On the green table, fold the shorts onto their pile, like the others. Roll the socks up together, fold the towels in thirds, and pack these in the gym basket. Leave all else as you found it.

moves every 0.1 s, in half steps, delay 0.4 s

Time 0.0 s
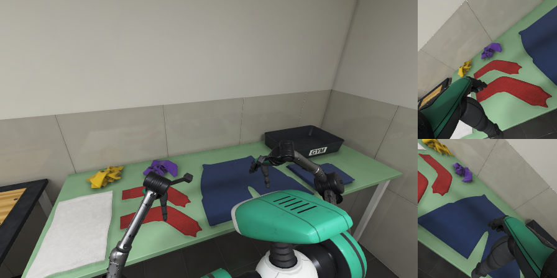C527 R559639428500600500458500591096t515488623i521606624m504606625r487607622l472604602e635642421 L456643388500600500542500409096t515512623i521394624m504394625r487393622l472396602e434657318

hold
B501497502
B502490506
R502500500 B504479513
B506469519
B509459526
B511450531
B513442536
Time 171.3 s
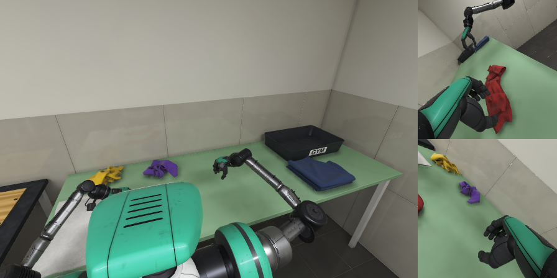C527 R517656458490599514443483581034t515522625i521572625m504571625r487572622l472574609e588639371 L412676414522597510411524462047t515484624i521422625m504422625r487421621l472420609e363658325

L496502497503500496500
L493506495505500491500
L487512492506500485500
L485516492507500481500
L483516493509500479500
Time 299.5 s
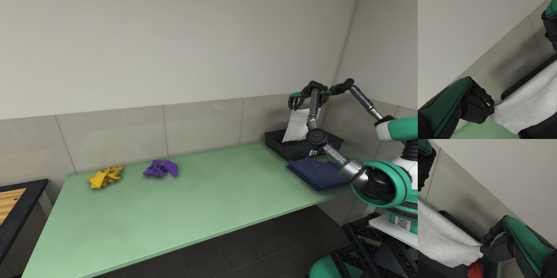C527 R695599585491598519458479588000t516535625i522549625m508550625r487547622l472549610e765610518 L645599566493598520529521407000t515465624i522450625m502452626r487454621l472451610e638611470

hold
hold
hold
hold
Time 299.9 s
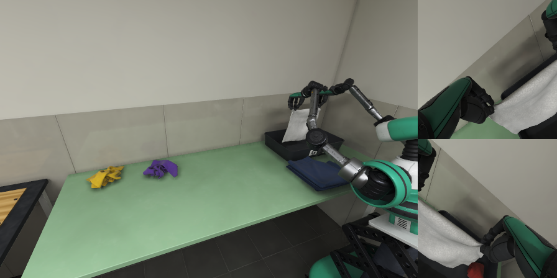C527 R695599585491598519458479588000t516535625i522549625m508550625r487547622l472549610e765610518 L645599566494598520529521407000t515465624i522450625m502452626r487454621l472451610e638611470

hold
hold
hold
hold
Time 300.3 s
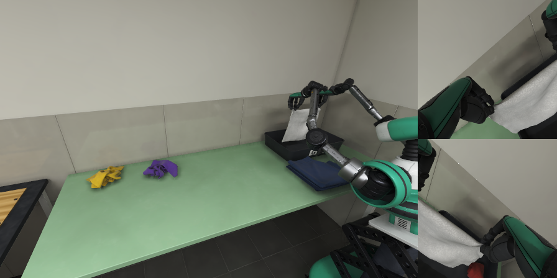C527 R695599585491598519458479588000t516535625i522549625m508550625r487547622l472549610e765610518 L645599566494598520529521407000t515465624i522450625m502452626r487454621l472451610e638611470

B500502500
B498506500
B496512500
B494519499
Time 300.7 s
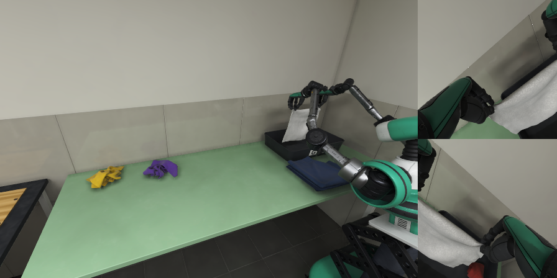C527 R695599585491598519458479588000t516535625i522549625m508550625r487547622l472549610e765610518 L645599566494598520529521407000t515465624i522450625m502452626r487454621l472451610e638611470

B492526499
B490532499
B489537500
B488542499
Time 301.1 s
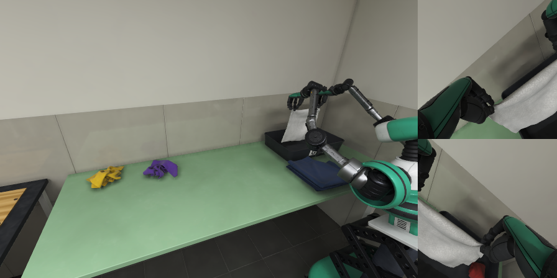C527 R693599584491598519458479588000t516535625i522549625m508550625r487547622l472549610e763610516 L643600564493598519529521407000t515465624i522450625m502452626r487454621l472451610e636611469

B486547499
B484551499
B483555499
B482558499
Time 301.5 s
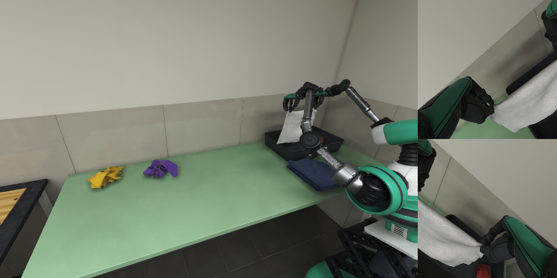C527 R682599575491598519458479588000t516535625i522549625m508550625r487547622l472549610e753610509 L632599555493598520529521407000t515465624i522450625m502452626r487454621l472451610e626611461

B482561498
B481562498
B481563498
B481563499
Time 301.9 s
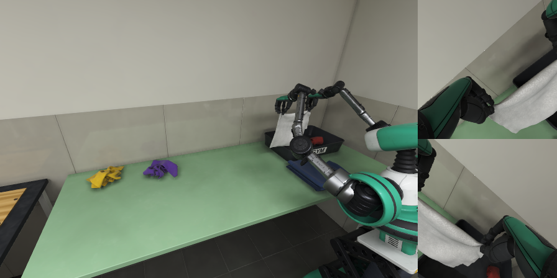C527 R665599561491598519459479589000t516535625i522549625m508550625r487547622l472549610e737610496 L615599542494598520529521406000t515465624i522450625m502452626r487454621l472451610e609611448

B481563499
B481562499
B482560499
B483558499
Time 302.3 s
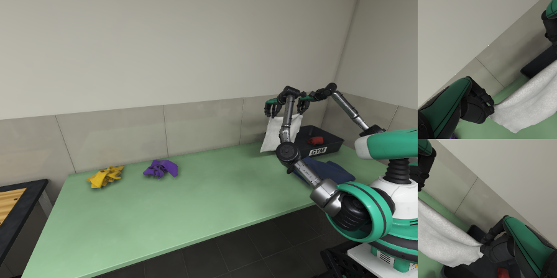C527 R644599546491598519459479589000t516535625i522549625m508550625r487547622l472549610e717610479 L594599527494598520528521406000t515465624i522450625m502452626r487454621l472451610e589611433

B483555499
B484551499
B486546499
B488541499
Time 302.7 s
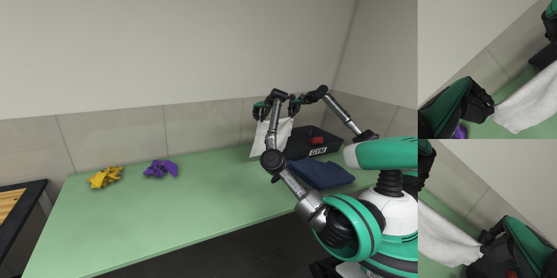C527 R624599530492598520459479589000t516535625i522549625m508550625r487547622l472549610e696610464 L574599511494598520528521406000t515465624i522450625m502452626r487454621l472451610e568611418

B489535499
B491529499
B493524499
B495518500
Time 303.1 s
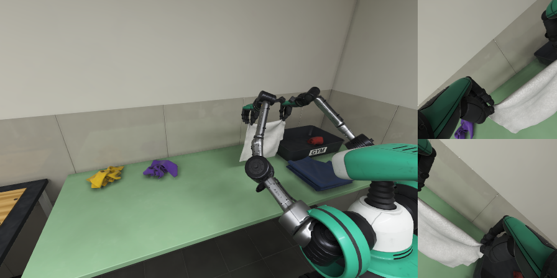C527 R608599517492598520460479589000t516535625i522549625m508550625r487547622l472549610e679610450 L558599498494598520528521406000t515465624i522450625m502452626r487454621l472451610e551611405

B497511500
hold
hold
hold
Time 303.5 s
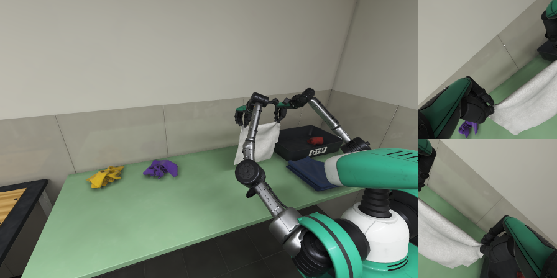C527 R599599510492598520460479589000t516535625i522549625m508550625r487547622l472549610e669610442 L549599492494598520527521406000t515465624i522450625m502452626r487454621l472451610e540611397

hold
hold
hold
hold
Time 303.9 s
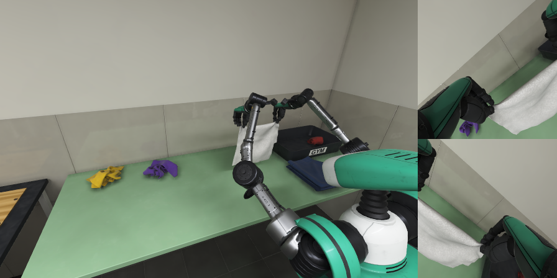C527 R597599509492598520460479589000t516535625i522549625m508550625r487547622l472549610e666610441 L547599491494598520527521406000t515465624i522450625m502452626r487454621l472451610e538611395

hold
hold
hold
R504502486 L504502486
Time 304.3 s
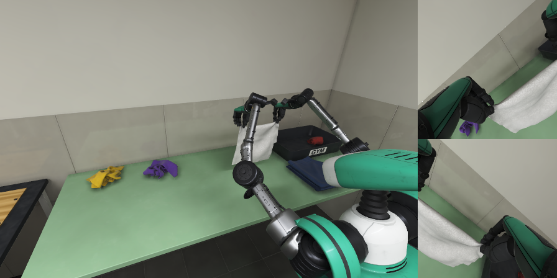C527 R597599509492598520460479589000t516535625i522549625m508550625r487547622l472549610e666610441 L547599491494598520527521406000t515465624i522450625m502452626r487454621l472451610e538611395

R510508475 L510506475
R516514460498500500500 L514512460498500500500
R520516450 L520516450
R521516443 L521518443
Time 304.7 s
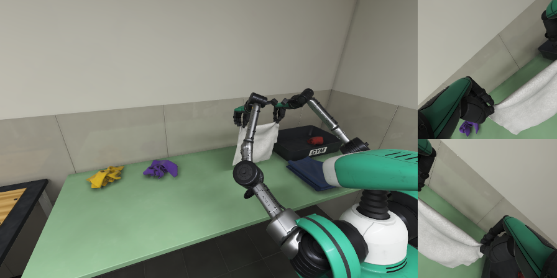C527 R597599509492598520460479589000t516535625i522549625m508550625r487547622l472549610e666610441 L547599491494598520527521406000t515465624i522450625m502452626r487454621l472451610e538611395

R521518441496500499500 L521518441498500500500
R523518441 L521518441496500499500
R523520443 L521520443
R523520443496500497500 L521520443496500497500
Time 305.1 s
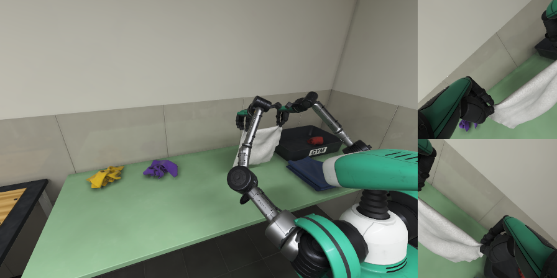C527 R600602501492598519460479589000t516535625i522549625m508550625r487547622l472549610e672614443 L550602482494598519527520406000t515465624i522450625m502452626r487454621l472451610e533616394

R521520443e531512499 L521520443e474514482
R521520445496500497500e531510499 L521520443496500499500e470502473
R521522445496500499500 L521522445496502499500e467490467
R520526446494500499500e529512496 L520526446494502499500e465482462
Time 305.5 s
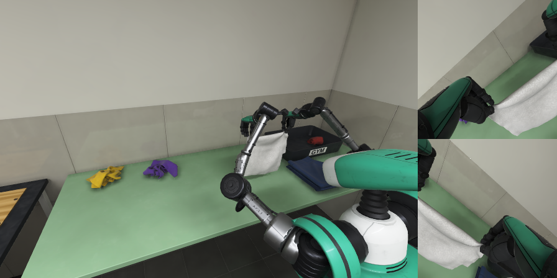C527 R605606489492598518460480589000t516535625i522549625m508550625r487547622l472549610e680619444 L555606471494598519528519406000t515465624i522450625m502452626r487454621l472451610e527621390

R520532448494500497500e539500494 L520530448494500497500e468482459
R520534450494500497500e546486489 L518532450494500497500e470478457
R520536450492500497500e542490488 L518534452492500497500e473488463
R518534450492500497500e536496489 L518534452e477488466
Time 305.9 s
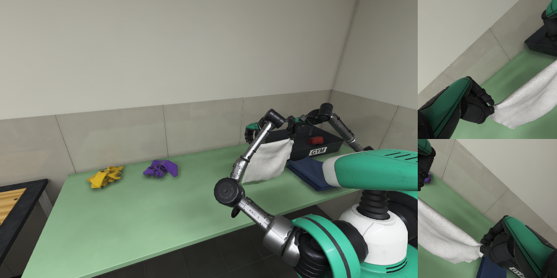C527 R609611478493598516460482590000t516535625i522549625m508550625r487547622l472549610e686622444 L559611459495598517527518405000t515465624i522450625m502452626r487454621l472451610e521623385

R518536452494500497500e534494489 L518536452494500499500e481494469
R517536454494500497500e534498489 L518536452494500499500
R517538456492498497500 L517538456492500497500
R510546475492498497500 L510546475492500497500
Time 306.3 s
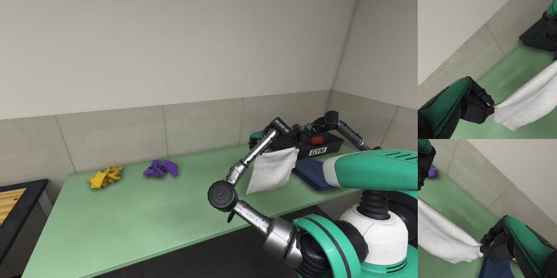C527 R613618467494599513460486590000t516534625i522549625m508550625r487547622l472549610e695621442 L563618449496599513528513405000t515465625i522450625m502452626r487454621l472451610e514620377

R500552500494500497500 L500552500
R490552523 L490552523494500499500
R486546536496500497500 L486548536494500499500
R485540544496500499500 L483542544
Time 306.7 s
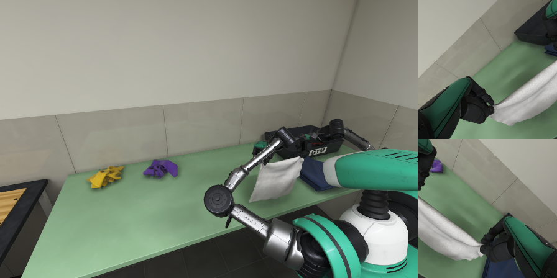C527 R616626458496600509459490591000t516534625i522549625m508549625r487547622l472549610e702621440 L566626440497600509528510404000t515465625i522450625m502452626r487454621l472451610e511620372

R482538548496500499500 L482538548498500500500
R482536548498500500500 L480536550498500500500
R481536548498500498500 L482536550498500500500
R482534550498500500500 L482534550498500500500
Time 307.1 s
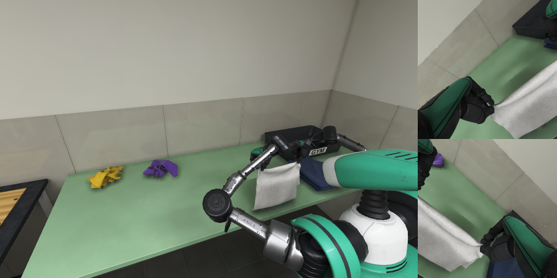C527 R614636463498600506459494591000t516534625i522549625m508549625r487547622l472549610e703626440 L564636445498600505528506404000t515465625i522451625m502453626r487454621l472451610e510625371

R480530552498500500500e483506505 L480530552498500498500e508506513
R480528554498500500500e479510507 L480526554498500498500e512510516
R480524554e472514508 L480522554498500500500e515514523
R479522555498500500500 L479522555
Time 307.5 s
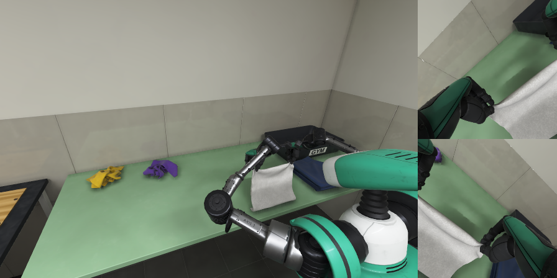C527 R611644473499600504459496591000t516534625i522549625m508549625r487547622l472549610e700630441 L561644455498600504528504404000t515465625i522451625m502453626r487454621l472451610e511629374

R479522555 L479524555498500500500
R479522555498500500500 L479522555
R480524554 L480524554498500500500
R480528552498500498500 L482528550498500500500
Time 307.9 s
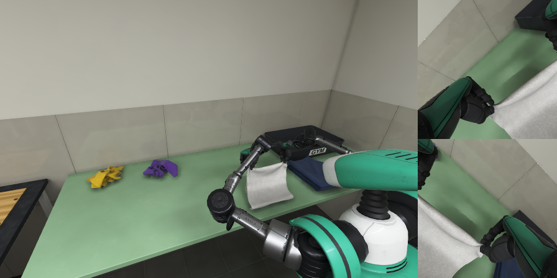C527 R607650484499600502459498591000t516534625i522549625m508549625r487547622l472549610e695632443 L557649465499600501528501404000t515465625i522451625m502453626r487454621l472451610e513631377

R482536548496500497500 L482534548496500499500
R483542544496500497500 L483540544496500497500
R483544542496502499500 L483544542496500497500
R484544540494500499500 L486548540494500499500
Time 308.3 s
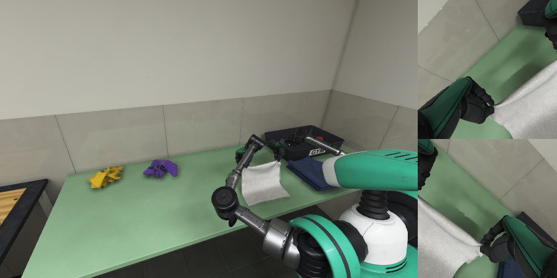C527 R603654495500600500459500591000t516534625i522549625m508549625r487547622l472549610e689634444 L552654477500600499528499404000t515465625i522451625m502453626r487454621l472451610e517633383

R486546538494500497500 L486548540494500499500
R486548538494500497500 L486548538494500499500
R486550538494500497500 L486548536494500497500
R486550536492500497500 L486550536492500497500
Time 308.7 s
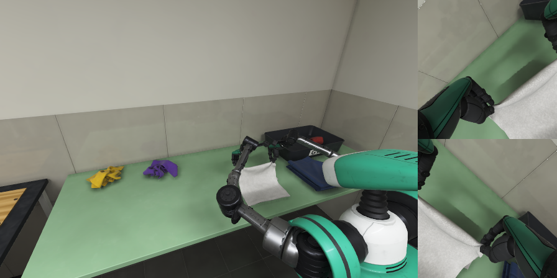C527 R599663504502600496459504591000t516534625i522549625m508549625r487547622l472549610e681636445 L549663486501600496528495404000t515465625i522451625m502453626r487454621l472451610e522635387

R487550534492500497500 L486550536492500497500
R486550536492500497500 L486550536492500499500
R487548534493500495500e431488487 L489548535492500499500e562488534
R488536526e439486487 L492536527e554486529
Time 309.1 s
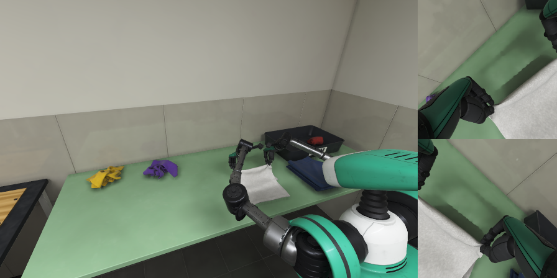C527 R596673512504599491459510591000t516534625i522549625m508549625r487547622l472549610e673638445 L546673493503599490527490404000t515465625i522451625m502453626r487454621l472451610e529638393

R493518517498502498500 L493518517498498500500
R497508506
hold
R500500500502500500500
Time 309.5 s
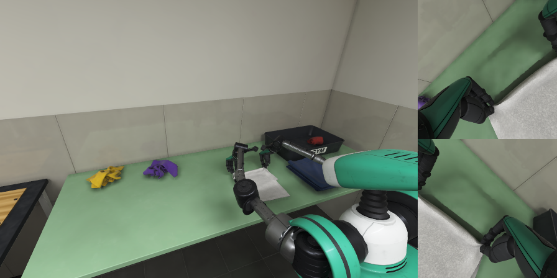C527 R594684519507599484459517590000t516534625i522549625m508549625r487547622l472549610e660638443 L544684500505599483527483405000t515465625i522451625m502453626r487454621l472451610e540638400

L500500500
hold
hold
hold
